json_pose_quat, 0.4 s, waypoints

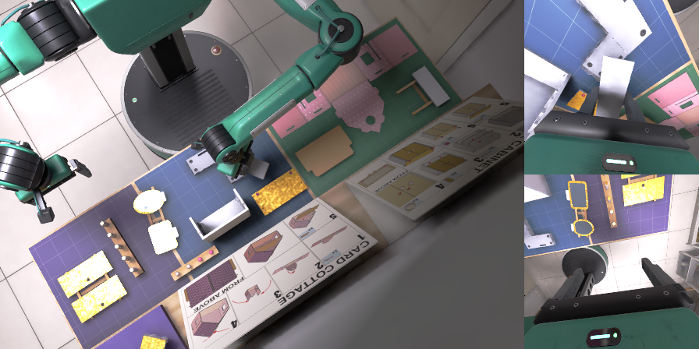R 401 -417 275, 0 0 -100, 0 -100 0, 110. L 542 -17 73, 14 21 -97, -54 83 10, 47. Base. Camera 804 -130 1288, -17 11 -98, 55 83 0
{"right": {"position": [0.401, -0.417, 0.275], "rotation": [0.001, -1.000, 0.000, 0.001], "gripper": 0.110}, "left": {"position": [0.542, -0.017, 0.073], "rotation": [0.096, -0.277, 0.953, 0.081], "gripper": 0.047}, "base": [0.000, 0.000, 0.000]}

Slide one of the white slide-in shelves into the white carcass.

{"right": {"rotation": [0.001, -1.000, 0.000, 0.002]}, "left": {"position": [0.541, -0.104, 0.070], "rotation": [0.127, -0.551, 0.824, 0.040], "gripper": 0.037}}
